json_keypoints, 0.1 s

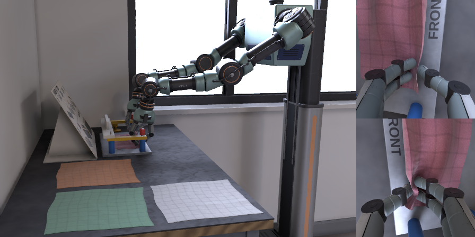R 682 -85 37, 17 19 -97, 98 2 17, 0, tips 0 -11 146, 12 6 148, -12 5 148. L 676 85 33, 17 -18 -97, -98 -2 -17, 3, tips 0 11 146, 12 -7 147, -12 -13 146. Base. Camera 845 1581 426, -21 -96 -19, -98 22 1
{"right": {"points": [662.2, -107.5, 152.9, 672.4, -85.4, 35.0, 692.1, -85.0, 38.5], "thumb": [0.0, -10.9, 146.2], "index": [11.5, 5.8, 147.5], "middle": [-11.5, 5.3, 147.7]}, "left": {"points": [655.4, 106.5, 149.1, 664.7, 85.1, 30.8, 687.8, 85.5, 34.9], "thumb": [0.0, 10.5, 145.7], "index": [11.5, -7.5, 146.9], "middle": [-11.5, -12.6, 146.5]}, "base": [0.0, 0.0, 0.000]}

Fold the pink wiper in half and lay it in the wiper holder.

{"right": {"points": [662.2, -107.6, 152.8, 672.2, -85.4, 34.9, 692.0, -84.9, 38.3], "thumb": [0.0, 2.1, 140.2], "index": [11.5, -5.2, 142.5], "middle": [-11.5, -5.7, 142.7]}, "left": {"points": [655.4, 106.4, 149.1, 666.3, 85.0, 31.2, 686.1, 85.3, 34.6], "thumb": [0.0, 5.5, 145.7], "index": [11.5, -1.5, 146.9], "middle": [-11.5, -7.6, 146.5]}, "base": [0.0, 0.1, 0.000]}
